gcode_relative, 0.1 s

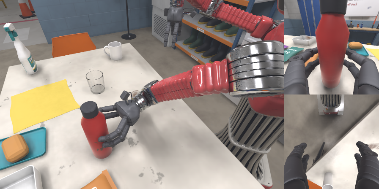R 543 1 196, 0 0 -100, 0 100 0, 126, tips 18 -74 147, 18 74 147, -18 74 147, -18 -74 147. L 640 568 104, 49 86 -16, 87 -50 0, 60, tips 19 38 146, 18 -37 147, -18 -39 147, -18 38 146. Camera 402 799 532, 27 -70 -67, -94 -35 -1

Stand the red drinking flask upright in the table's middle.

T2 G91 G1 X-0.1 Y1.0 Z0.9 A0.0 B0.0 C0.0 S58.9
T2 M100 (index) 0.0 -1.3 -1.5
T2 M100 (middle) 0.0 -1.3 -1.5
